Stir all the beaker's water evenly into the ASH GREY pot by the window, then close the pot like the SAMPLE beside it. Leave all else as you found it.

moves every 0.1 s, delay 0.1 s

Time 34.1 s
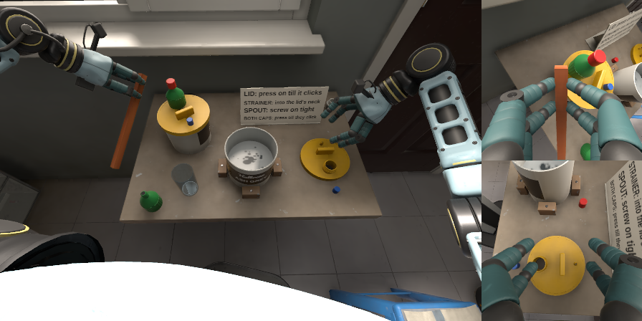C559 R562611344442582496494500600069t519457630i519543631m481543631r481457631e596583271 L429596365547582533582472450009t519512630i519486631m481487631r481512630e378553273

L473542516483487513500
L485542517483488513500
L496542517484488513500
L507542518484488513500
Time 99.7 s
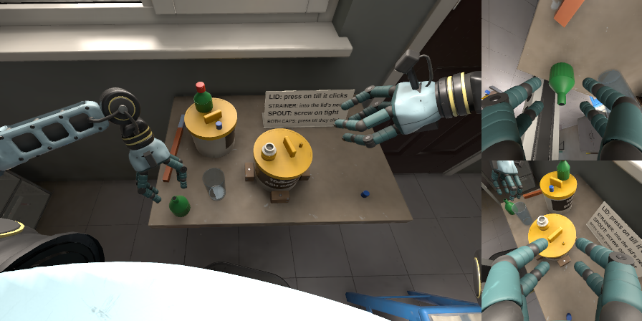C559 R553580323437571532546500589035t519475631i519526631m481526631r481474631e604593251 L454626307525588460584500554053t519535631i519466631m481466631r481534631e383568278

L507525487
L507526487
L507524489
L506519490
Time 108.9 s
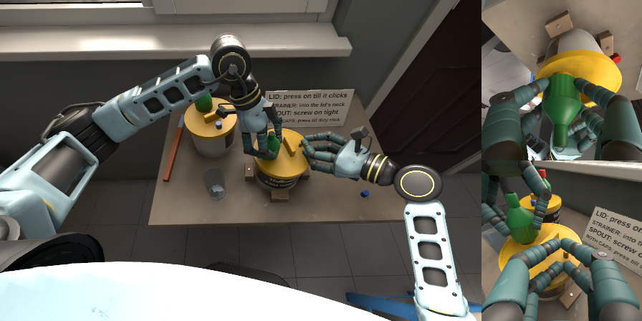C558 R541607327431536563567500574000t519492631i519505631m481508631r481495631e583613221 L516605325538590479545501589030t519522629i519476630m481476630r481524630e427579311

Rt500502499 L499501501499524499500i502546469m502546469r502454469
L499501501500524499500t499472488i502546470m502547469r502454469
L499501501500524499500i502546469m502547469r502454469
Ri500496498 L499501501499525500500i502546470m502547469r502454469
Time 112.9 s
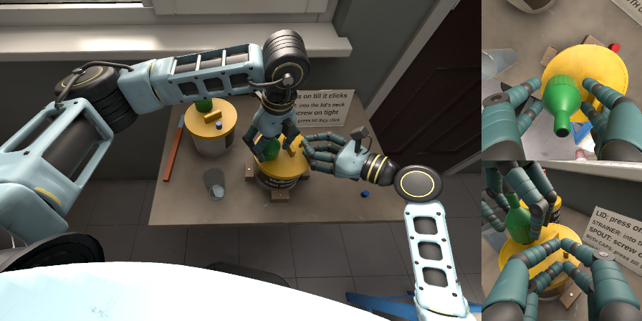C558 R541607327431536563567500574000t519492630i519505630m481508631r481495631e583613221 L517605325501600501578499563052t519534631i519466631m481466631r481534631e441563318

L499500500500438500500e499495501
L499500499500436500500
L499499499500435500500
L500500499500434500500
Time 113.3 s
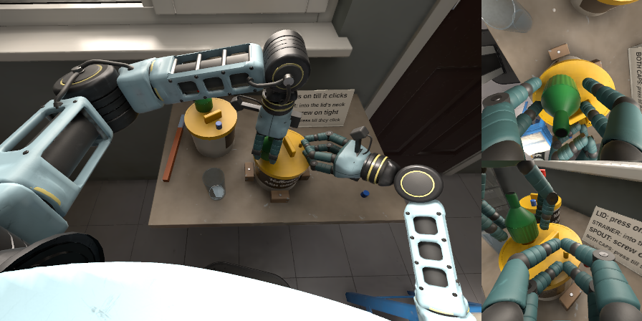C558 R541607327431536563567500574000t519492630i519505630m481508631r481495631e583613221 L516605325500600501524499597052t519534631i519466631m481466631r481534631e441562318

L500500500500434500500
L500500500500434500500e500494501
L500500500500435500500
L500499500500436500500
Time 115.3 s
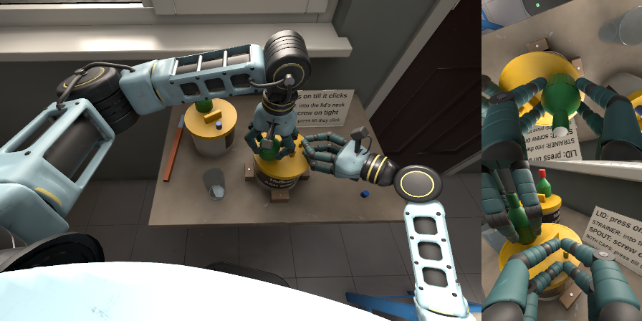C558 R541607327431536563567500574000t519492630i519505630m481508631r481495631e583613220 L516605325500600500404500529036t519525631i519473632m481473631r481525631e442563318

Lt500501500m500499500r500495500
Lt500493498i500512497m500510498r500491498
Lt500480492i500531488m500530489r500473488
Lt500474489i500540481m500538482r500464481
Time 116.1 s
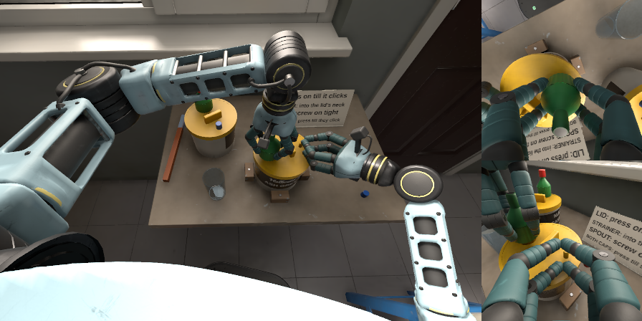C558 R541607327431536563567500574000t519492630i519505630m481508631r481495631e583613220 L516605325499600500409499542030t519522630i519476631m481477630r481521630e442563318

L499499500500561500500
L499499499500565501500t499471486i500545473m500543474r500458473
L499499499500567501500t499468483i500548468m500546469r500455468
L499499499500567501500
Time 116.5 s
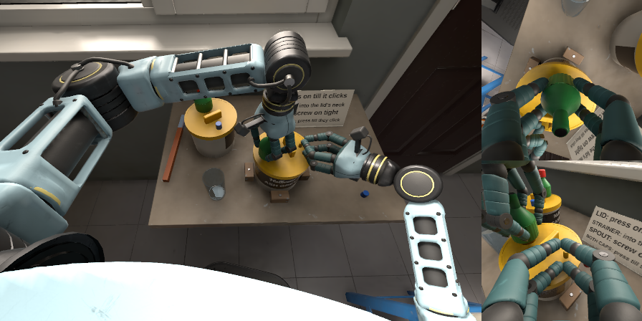C559 R541607327431536562567500574000t519492630i519505630m481508631r481495631e583613220 L517605325500600501458499591030t519521630i519476631m481477630r481521630e441561318

L499499499500567501500m500546470
L498499499500567501500
L498499500500568501500
L498499500500568500500
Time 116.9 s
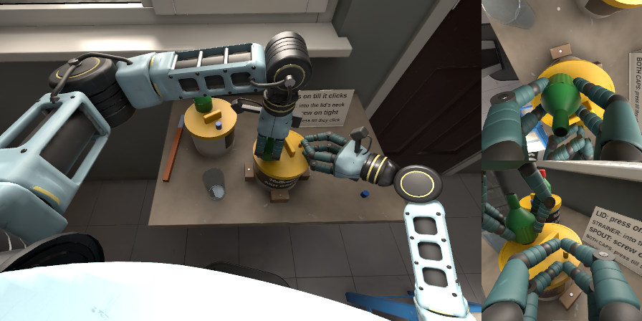C559 R541607327431536562567500574000t519492630i519505630m481508631r481494631e583613220 L517605325500600500536500593029t519521630i519476631m481477630r481521630e441559318

L498499500501567500500
L498499500501567500500
L498499500501567501500
L498499500500567501500
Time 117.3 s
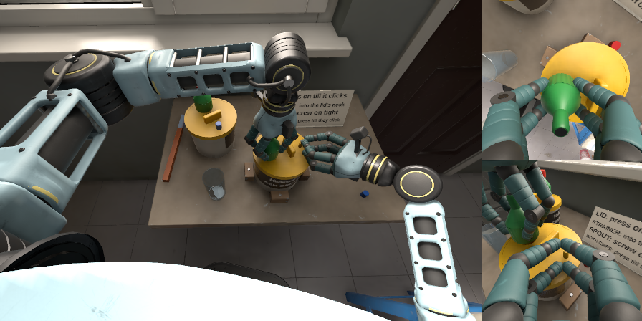C558 R541607327431536563567500574000t519492630i519505630m481508631r481494631e583613220 L517605325500600501592500539029t519521630i519476631m481477630r481521630e441558319

L498499501500567500500
L498500501500567500500
L498500501501567500500
L499500500501567500500
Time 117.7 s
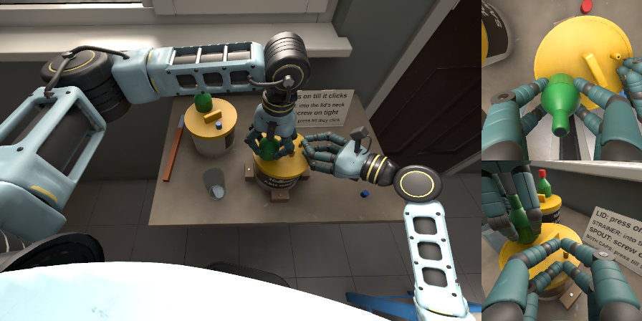C558 R541607327431536563567500574000t519492630i519505630m481508631r481494631e583613221 L517606325500600500593500462029t519521630i519476631m481477630r481521630e441556319

L499499500500567500500
L499500501500567500500
L499500501500567500500
L500500501500567500500
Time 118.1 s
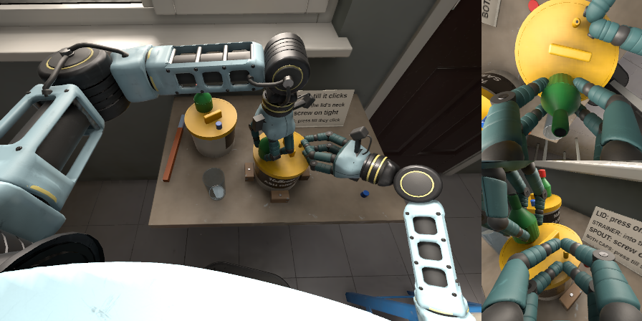C558 R541607327431536563567500574000t519492630i519505630m481508631r481495631e583613221 L516606325500600500538500407029t519521630i519476631m481477630r481521630e440555319

L500500500500567500500
L500500500500567500500
L500500500500568500500
L501500500500568500500
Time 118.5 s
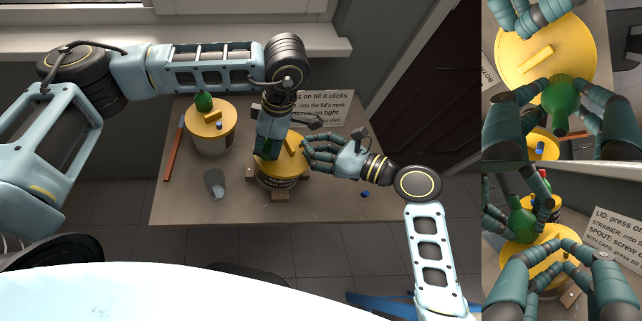C558 R541607327431536563567500574000t519492630i519505630m481508631r481495631e583613221 L516606325500600500460500408029t519521630i519476631m481477630r481521630e440554319

L501500500500563500500
L501500499500555500500
L501500499500541501500
L501499499500524501500
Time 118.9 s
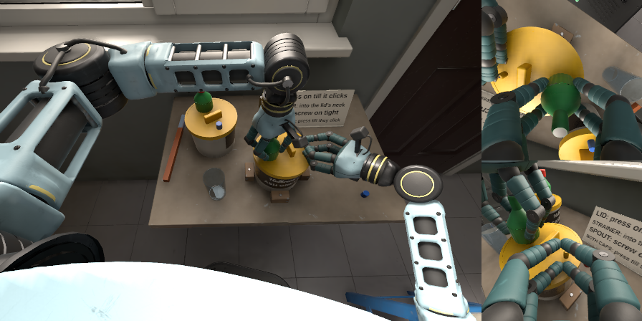C558 R541607327431536563567500574000t519492630i519505630m481508631r481495631e583613220 L516606325500600500410500457029t519521630i519476631m481477630r481521630e440554319

hold
L501499499499503500500
hold
hold
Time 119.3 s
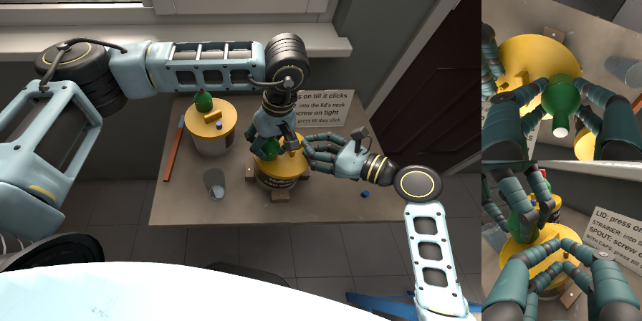C559 R541607327431536562567500574000t519492630i519505630m481508631r481495631e583613220 L516606325499600500404500470029t519521630i519476631m481477630r481521630e441553319

Lt499476490i501539479m501537480r501463479
Lt500491497i500515495m500514495r500486495
Lt500501500i500499500m500499500r500501500
Lt500503500i500497500m500497500r500503500
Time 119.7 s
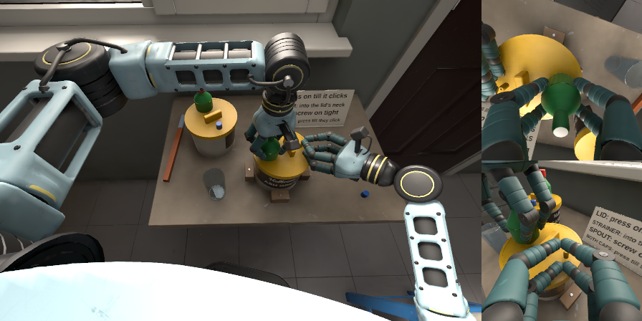C559 R541607327431536562567500574000t519492630i519505630m481508631r481495631e583613220 L516606325500600500404500471031t520522630i519475631m481476630r481522630e441553319

Ri500496498 Lt500504500i500495500m500495500r500504500
Lt499510500i500490500m500490500r500511500
L500500499t499511500i500492500m500490500r500512500
Lt499507501i500495500m500494501r500509500
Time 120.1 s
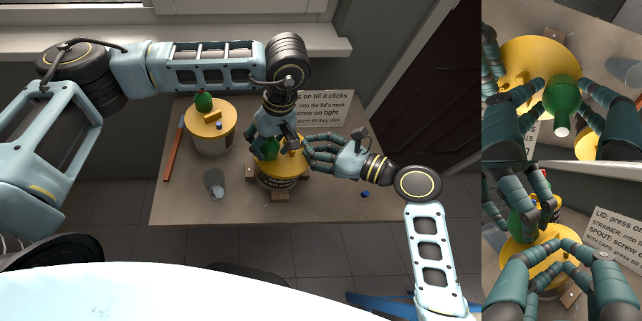C558 R541607327431536563567500574000t519492630i519505630m481508631r481495631e583613220 L517606325500600500405499470049t519532630i519467631m481468631r481532631e441553319

Lt500502501i500499500m500498500r500503500
hold
L500500500500498500500t500499500m500501500r500499500
L500500500500486500500
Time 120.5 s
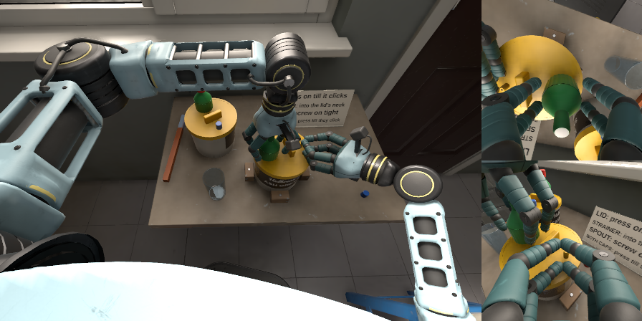C558 R541607327431536563567500574000t519492630i519505630m481508631r481495631e583613220 L517606325499600500405499470053t519534631i519466631m481466631r481535631e441553319

L500500500500472500500
L500500499501456500500
L499500499501445500500
L499500499501439499500
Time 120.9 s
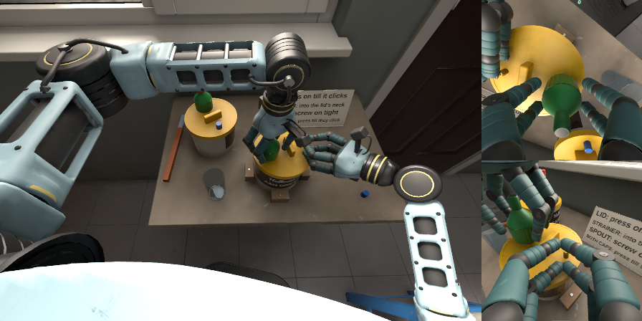C558 R541607327431536563567500574000t519492630i519505630m481508631r481495631e583613220 L517606325499600500427500432052t519534631i519466631m481466631r481535631e441554319

L499500500500436499500
L500500500500436499500
L500499500500436500500
L500499500500436500500
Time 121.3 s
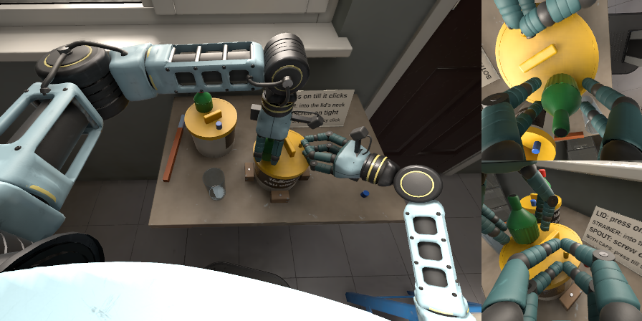C558 R541607327431536563567500574000t519492630i519505630m481508631r481495631e583613220 L516606325500600500484500401052t519534631i519466631m481466631r481535631e440554319

L500500499500435500500
L500500499500435499500
L500500499501435500500
L500500500501436500500
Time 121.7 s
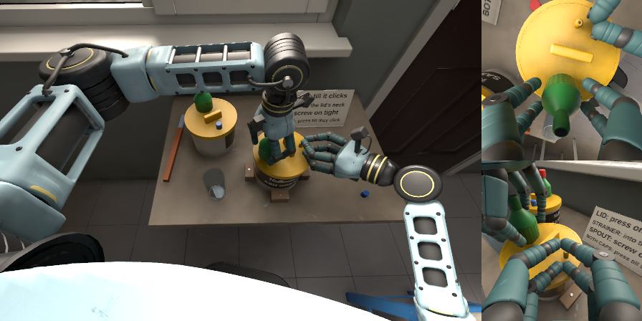C558 R541607327431536563567500574000t519492630i519505630m481508631r481495631e583613220 L516606325500600500565500424052t519534631i519466631m481466631r481535631e440556319

L500500500500436500500
L500500500500436499500
L500500499500435499500
L500500499500435500500
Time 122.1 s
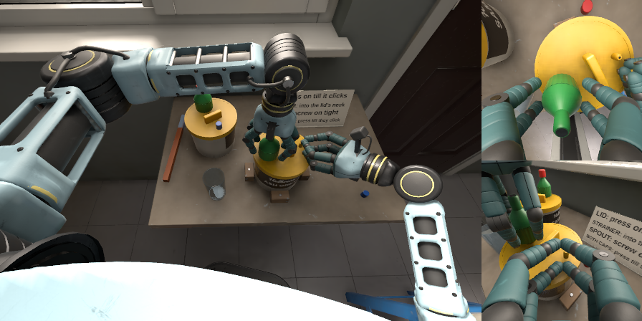C558 R541607327431536562567500574000t519492630i519505630m481508631r481495631e583613220 L517606325500600500598500480052t519534631i519466631m481466631r481535631e441556319

Ri500497499 L500499499500435500500
L500499500500436500500
Rt500501499 L500500500500436500500
L500500500500436500500
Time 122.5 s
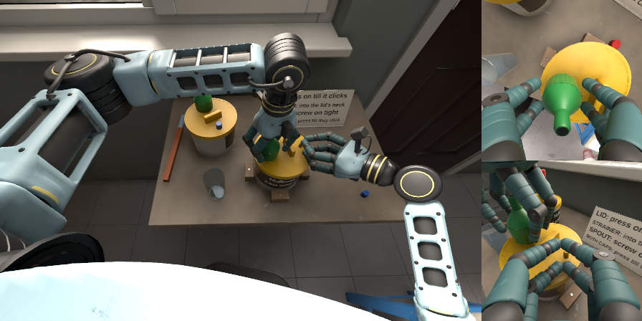C558 R541607327431536563567500574000t519492630i519506631m481508631r481495631e583613220 L517606325500600501584500554052t519534631i519466631m481466631r481535631e441558319

L500500499500437500500
L499500500501443500500
L499500500501452500500
Rt500502500 L500500500500469500500
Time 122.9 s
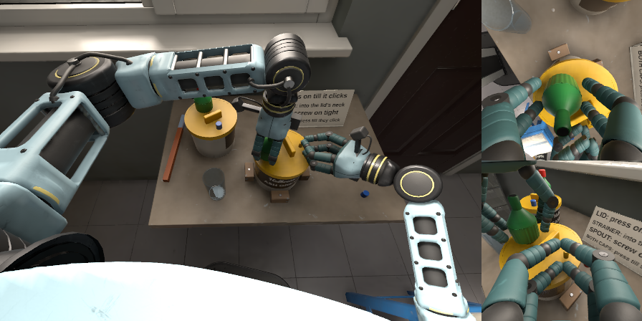C558 R541607327431536563567500574000t519492630i519505630m481508631r481495631e583613220 L516606325500600501528499596052t519534631i519466631m481466631r481535631e441559318

L500500499
hold
Rt500502499i500496498 L500500499500499500500
hold
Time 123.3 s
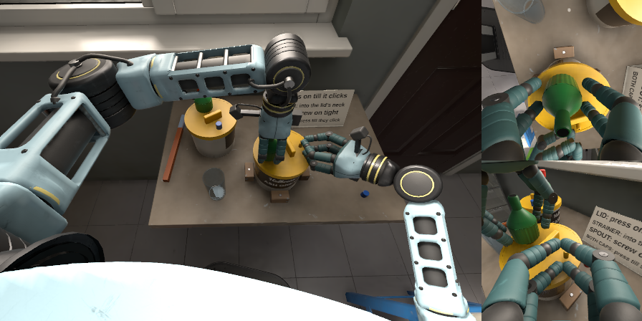C558 R541607327431536563567500574000t519492630i519505630m481508631r481495631e583613220 L516606325499600501509499600052t519534631i519466631m481466631r481535631e441559318

hold
hold
L499499501t500495500i500505500m500505500r500495500
L499499501499500500500
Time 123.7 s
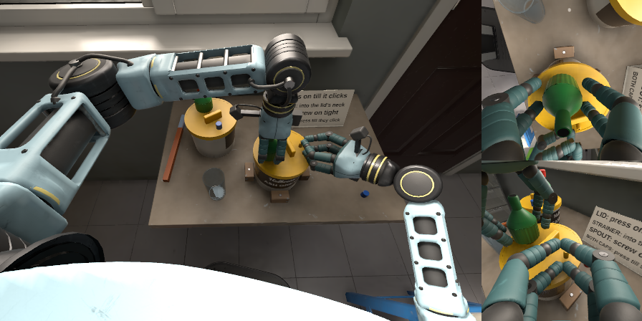C558 R541607327431536563567500574000t519492630i519505630m481508631r481495631e583613220 L517606325499600501508499600052t519534631i519466631m481466631r481534631e441559318

L499499501t500495500i500505500m500505500r500495500
Lt500495500i500505500m500505500r500495500
Lt500495500i500505500m500505500r500495500
Lt500495500i500505500m500505500r500495500
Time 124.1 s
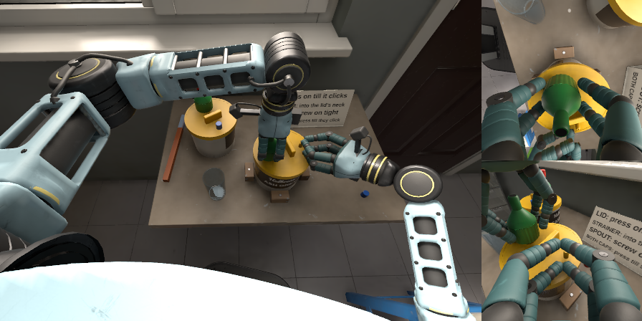C558 R541607327431536563567500574000t519492630i519505630m481508631r481495631e583613220 L516606325499600500508500600038t519526631i519473631m481473631r481528631e441559318

Lt500495500i500505500m500505500r500495500
L500500500500502499500t500498500i500505500m500499500r500495500
L500500500500514499500t500494499i500510498m500510498r500491498
L500500500500528500500t500481492i500530487m500531487r500471488
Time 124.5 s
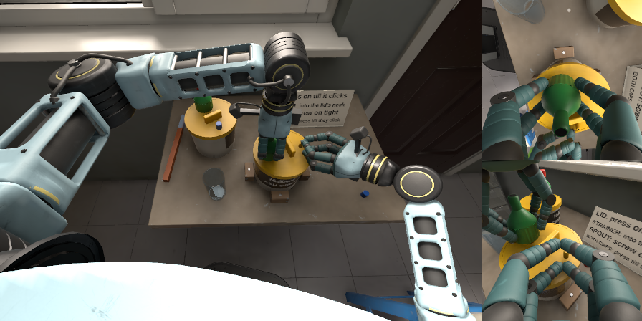C558 R541607327431536563567500574000t519492630i519505630m481508631r481495631e583613221 L516606325500600500513500599032t519523631i519475631m481474631r481525631e441559318

Ri500497499 L500500500500544500500t500470485i500545473m500546473r500456474
L500500500500555500500t500468482i500547468m500548468r500453469
L500499500500562500500t499469483
L500499500501564500500
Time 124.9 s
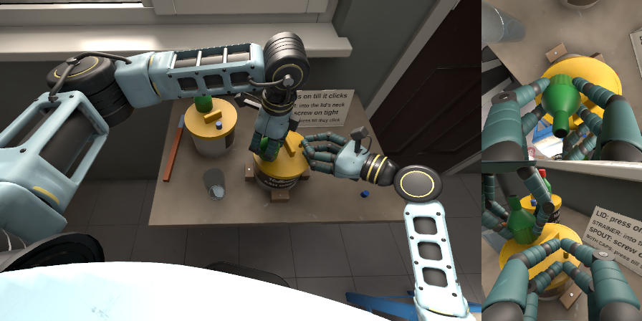C558 R541607327431536562567500574000t519492630i519505630m481508631r481495631e583613220 L516606325500600499558501581027t520520629i519477631m481476631r481522630e441559318

L499499499501565500500t498470484
L499499499501565500500m500547469
L499499500500565500500
L499499500500565500500
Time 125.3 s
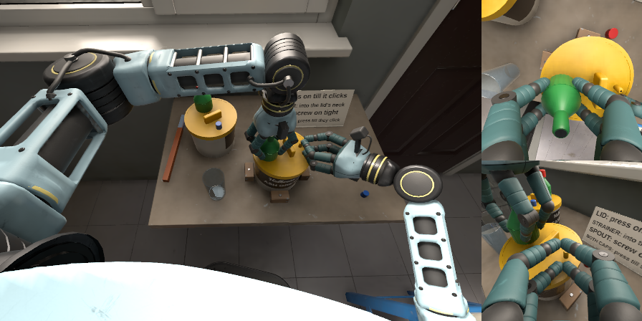C559 R541607327431536562567500574000t519492630i519505631m481508631r481494631e583613220 L516606325500600500598500518027t520520630i519477631m481477631r481522630e441557318

L499499500500565500500
L499499500500565499500
L499499500500565499500
L498499500500565499500
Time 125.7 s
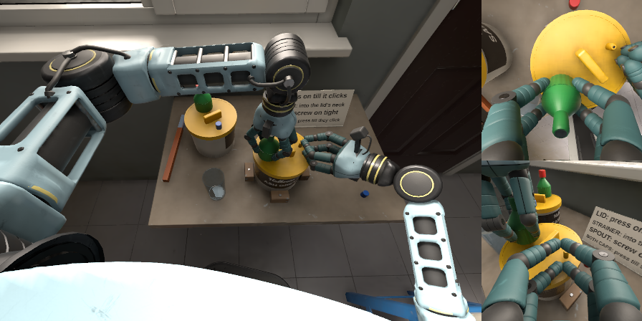C558 R541607327431536562567500574000t519492630i519505631m481508631r481494631e583613220 L517606325500600500583500445027t520520630i519478631m481477631r481523630e441556319

L498499500501565500500
L498499500500565500500
Ri500496498 L499499500500565500500
L499499501500565500500
